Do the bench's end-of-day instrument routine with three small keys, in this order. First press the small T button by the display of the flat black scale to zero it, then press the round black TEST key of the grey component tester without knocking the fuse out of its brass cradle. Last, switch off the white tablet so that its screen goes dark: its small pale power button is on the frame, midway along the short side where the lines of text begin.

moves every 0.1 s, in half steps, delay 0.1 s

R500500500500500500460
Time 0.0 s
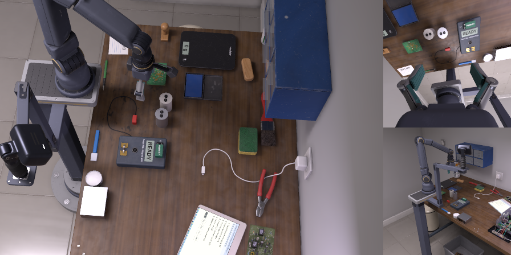C564 R470851455501600501474501403096e408759480

R504506506499494497460
R510512516498486495460
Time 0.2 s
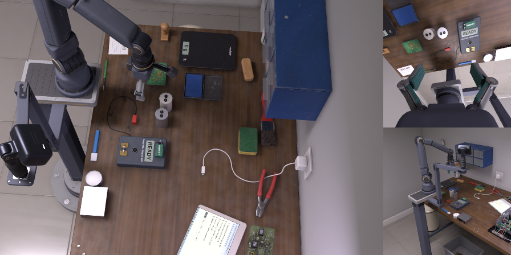C564 R470851455501600501474501403096e408759480

R516522526500478491500
R522530536499470488460
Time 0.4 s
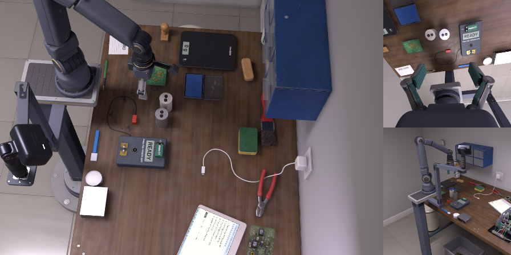C564 R472853458504600500481501402087e408759480

R524532541498468486460
R523534543498466486460
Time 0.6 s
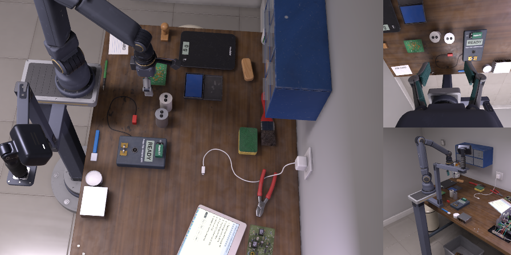C564 R474856462508600500493501400069e409759479

R523534543498466486460
R523534543498466486460
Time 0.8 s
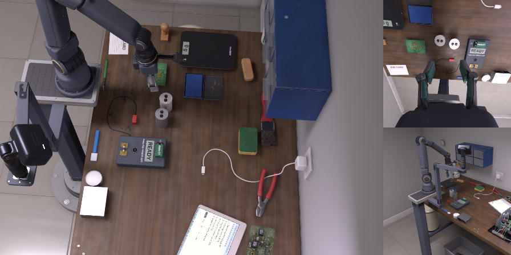C564 R477860467514599501507500400051e410759478

R521534542498466486460
R521534542498466486463
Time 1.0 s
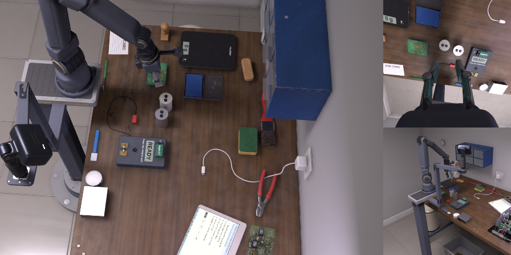C564 R480864472519598502520498402033e412759476

R523534543498464486500
R521536542498464486500
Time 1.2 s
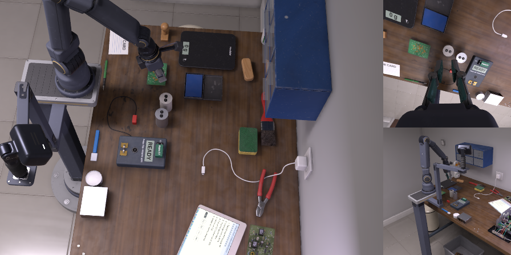C564 R482868476524597504533496406015e416759474

R521536544499466484500
R521534544500466487500
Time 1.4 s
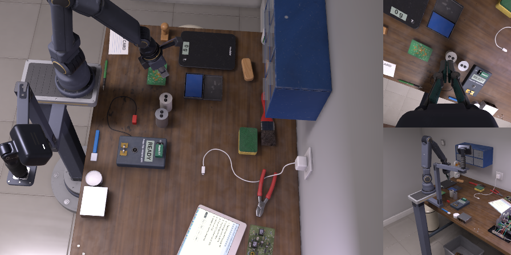C564 R484872481528596507545493411000e420759471

R521534544500466487500
R520536546498466486500
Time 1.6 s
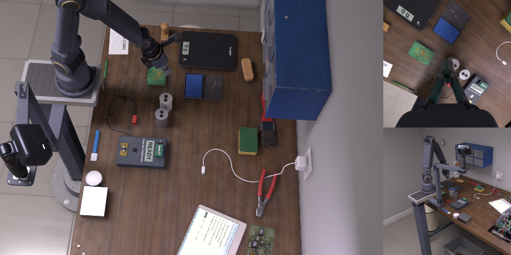C564 R487876486532594510556490418000e426761468

R517536547498466486500
R518536545498466486500e555518523
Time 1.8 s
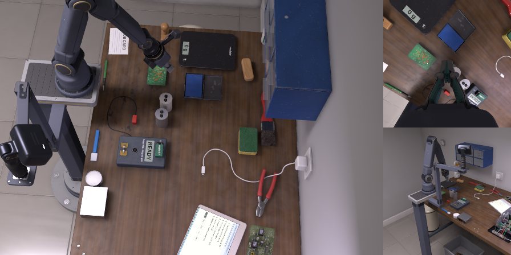C564 R489880491535592514566486426000e433762469

R519536543498466486500
R517534542498466486500
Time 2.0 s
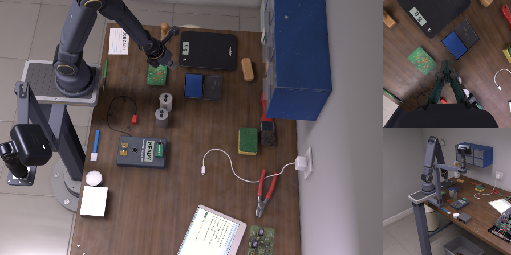C564 R491884496538591518574482436000e439764472

R515534546498464486500
R516536544498466486500
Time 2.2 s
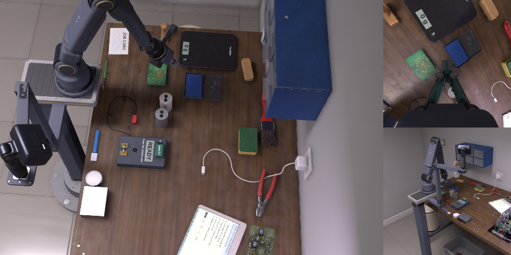C564 R493888501540589523581477446000e445767474

R516536544498466486500
R513536545498466486500
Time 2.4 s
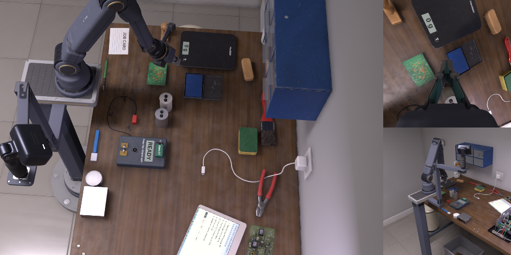C564 R495892506542587528586472458000e452771476

R513536545498466486500
R513536545498466486500
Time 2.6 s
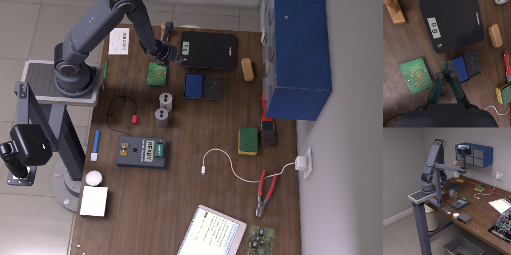C564 R496896511542584533589467470000e458775479

R510530538499470488500
R505522530500478491500e523526521
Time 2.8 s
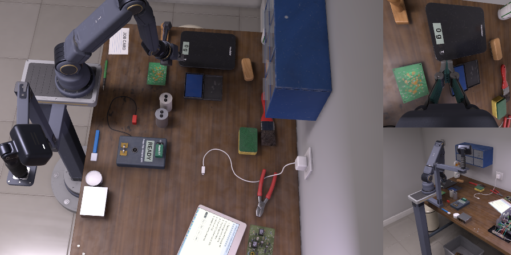C564 R498900516542582538591462482000e463779481

R503514517498486495500e513516518
R502506505
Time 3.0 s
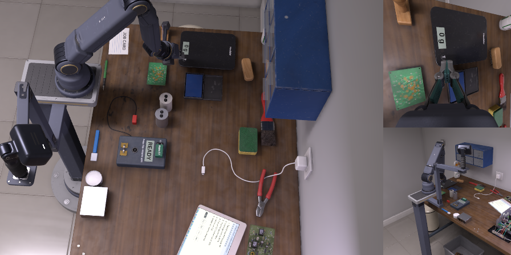C564 R498903519542581541591459489000e466783484

hold
hold
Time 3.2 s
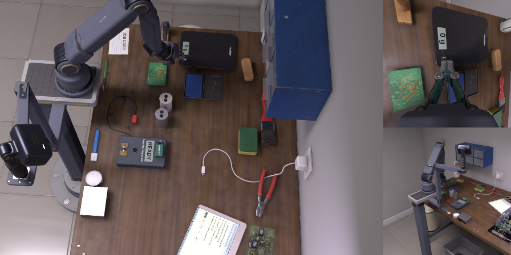C564 R498903519541581540591459490000e467783485

R501502503
R512516517
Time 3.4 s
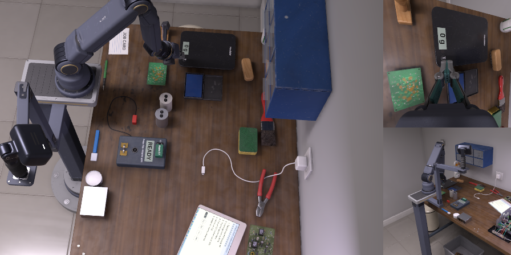C564 R498903519541581540591459490000e467783485

R522528531
R520534528
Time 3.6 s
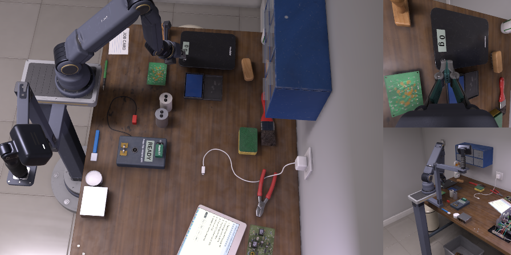C564 R500905522541581541591459490000e468785486

R513532518
R507524508
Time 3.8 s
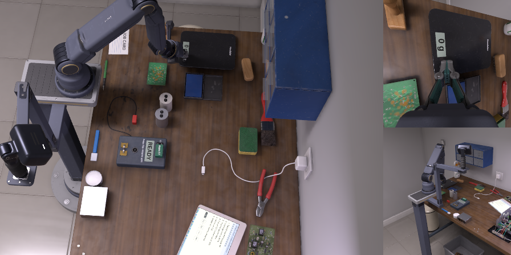C564 R502909525541582540591459490000e471789489

R501516503
R500514500
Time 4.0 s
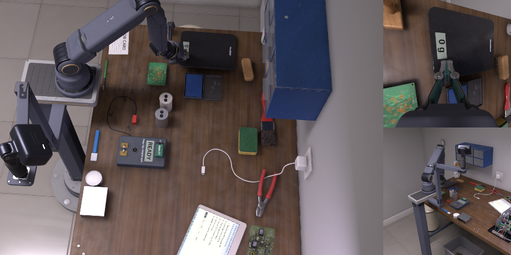C564 R503912525541582540591459490000e473791490

R501512498
R501508498
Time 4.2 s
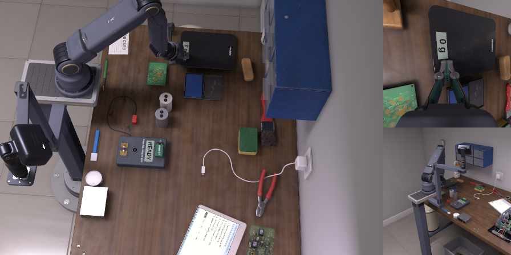C564 R503913525542581541591459490000e473793490

R501508498500500500500
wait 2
R501488498
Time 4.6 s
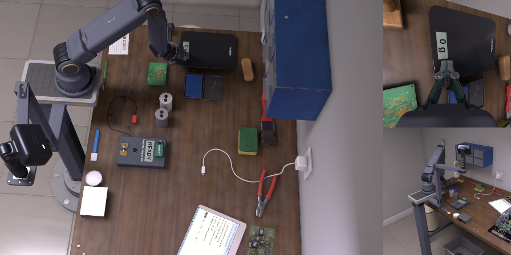C564 R503913525542581541590458490000e474793490

R502466496
R515448483500502500500
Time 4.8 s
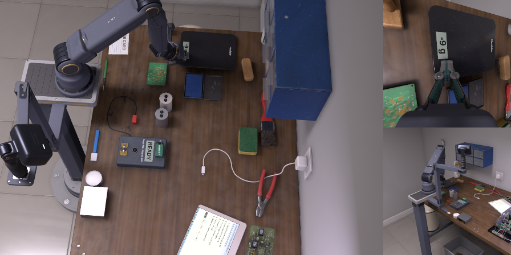C564 R503912525542581541591459490000e473792490

R525440463500506500500e466450456
R518440437499508502500e463450439
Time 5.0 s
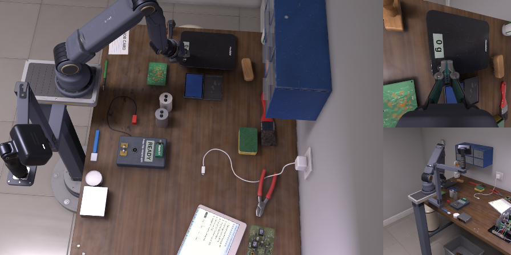C564 R504906524542581540590459489000e470787486

R506446416499508502500e460454424
R496456404499508502500
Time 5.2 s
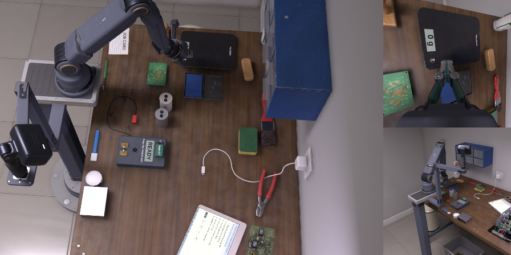C564 R506899517543582539590459487000e466781480

R487466402499508502500
R478474400499508502500
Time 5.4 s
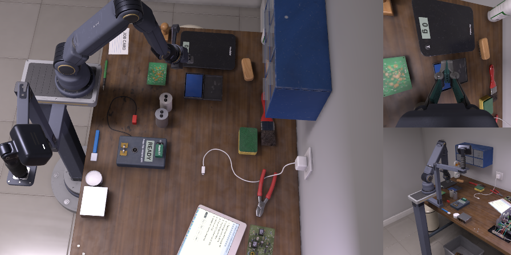C564 R506894506543582537590460484000e461777471

R472478399499510502500
R468484399499510502500e450482435
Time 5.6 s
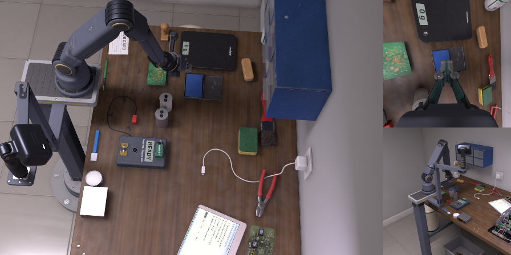C564 R504891495544582536590460481000e456774461

R465488400499508502500e448486438
R462490401499508502500
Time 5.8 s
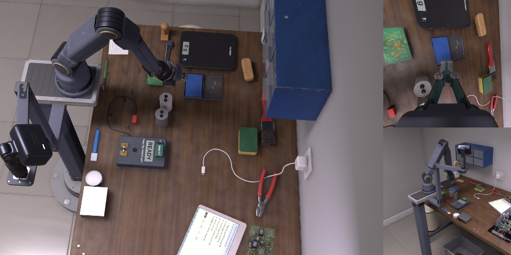C564 R500889484545583534589461478000e450772454

R461494400499508502500
R455500402499508502500
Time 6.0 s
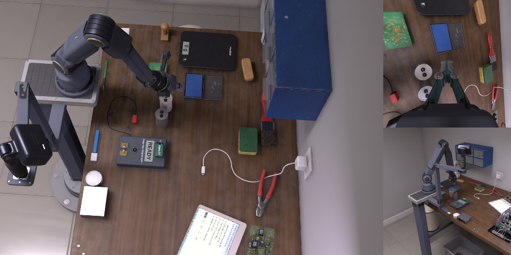C564 R496888473546583532589461475000e444771447

R453504403497510501500e460496473
R447508404497510501500e478494496
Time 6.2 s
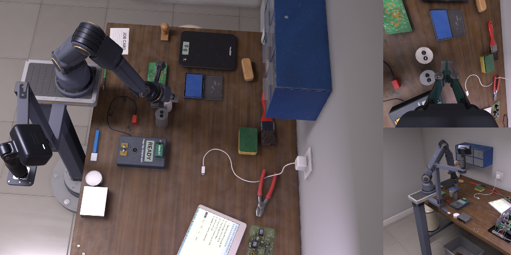C564 R491887462546583531588461473000e437771440

R445512410499508502500e492498498
R440518414499508502500e504506491
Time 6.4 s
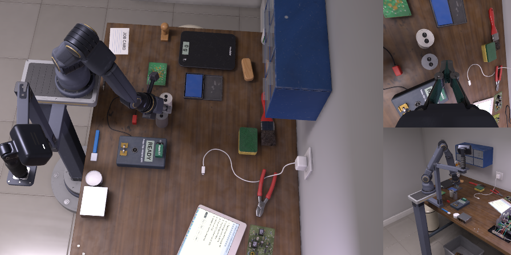C564 R485888451547584528587461469000e434770439

R436524417499508502500e506512479
R433532424497508501500e512522468
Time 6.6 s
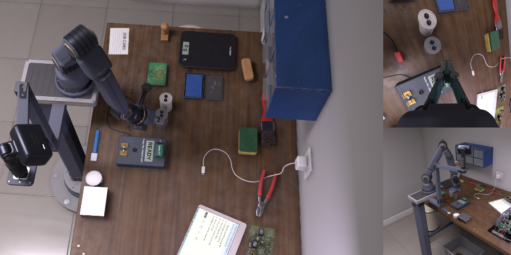C564 R478890441548584527586462467000e434771438

R429538436496508503500e516528463
R440536454496508503500e513528464
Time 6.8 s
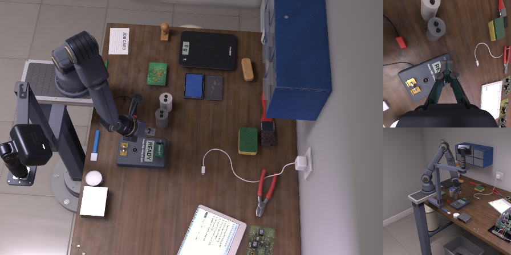C564 R471893433548584525585462464000e435773434

R456530471e511524470
R478518487499502502500e508514484
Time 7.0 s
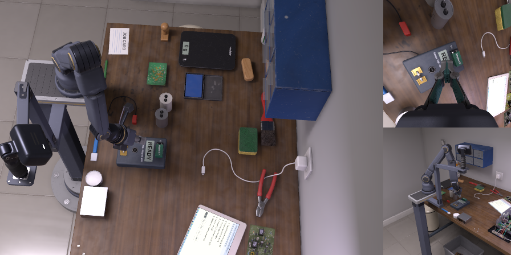C564 R464897427549584523584462462000e436776430

hold
R500500500
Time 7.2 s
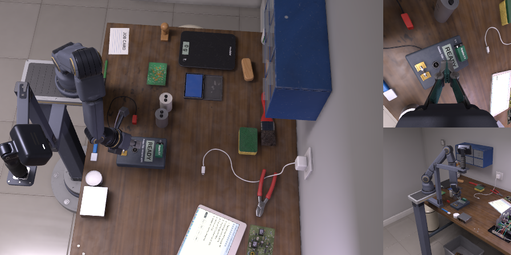C564 R461899426549584523584462461000e437778428

hold
R499504502
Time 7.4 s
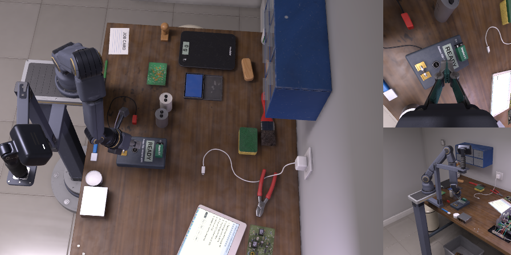C564 R461899426548585522584462461000e437778428

R496518507
R492534512e523530476
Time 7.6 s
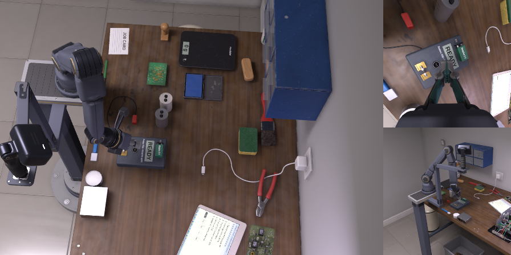C564 R461900426548585522584462461000e437778428

R493536510e533536479
R497530505e527530482
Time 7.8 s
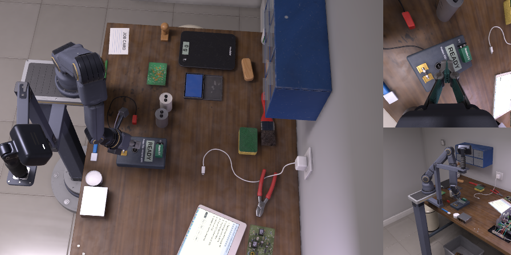C564 R460903427548585522584463461000e440782425

R499522502
R500518500
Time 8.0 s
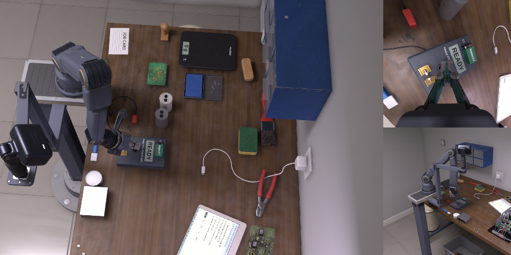C564 R459907428548585522584462461000e443785423

R500514500
R500510500
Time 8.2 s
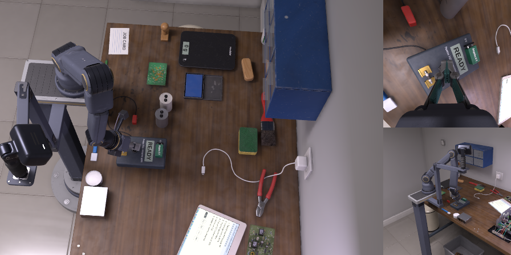C564 R459909428548585522584462461000e444787421

hold
hold
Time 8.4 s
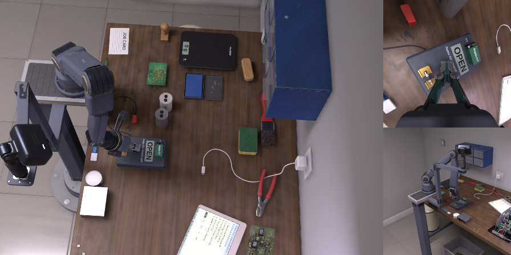C564 R459909428549585522584462461000e444788421

hold
R500488500
